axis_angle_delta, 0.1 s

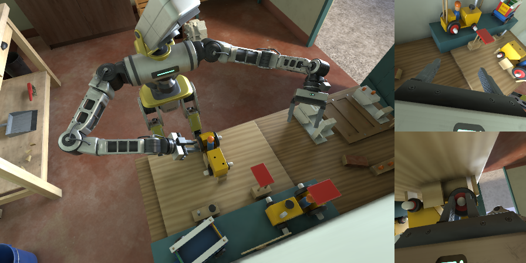R 370 26 85, 0 82 -57, -100 0 1, 25. L 493 436 218, 62 -48 -62, -61 -79 0, 90. Base. Camera 809 -86 918, -52 15 -84, 34 94 -5

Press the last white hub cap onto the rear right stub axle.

right position: 0.0 -0.2 0.1; rotation: -0.26 -0.16 0.95 0.2; gripper: 3.3
left position: 0.0 0.0 0.0
base: 0.0 0.0 0.0
